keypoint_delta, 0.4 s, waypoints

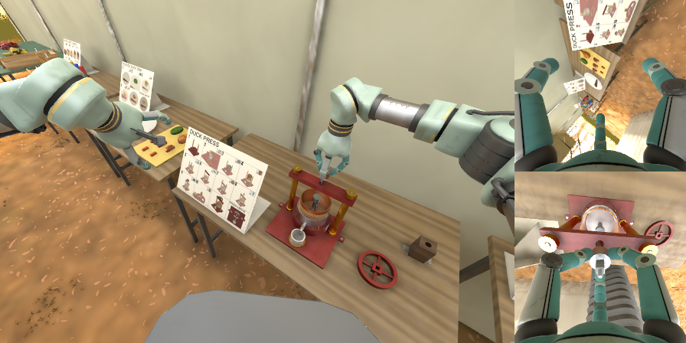R 218 446 461, 0 100 0, 47 0 -88, 26, tips 0 -21 145, 18 10 146, -18 10 146. L -293 296 431, -11 74 66, 15 67 -73, 130, tips 0 74 147, 63 -36 147, -63 -36 147. Base. Head 6 44. Camera 738, 0 70 72, 100 0 0

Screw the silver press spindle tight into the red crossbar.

R501527500515500491484501511t500513494i483490491m517491491 L500500500501503497500497504t500501500i500500500m500500500 B500500500 E500500
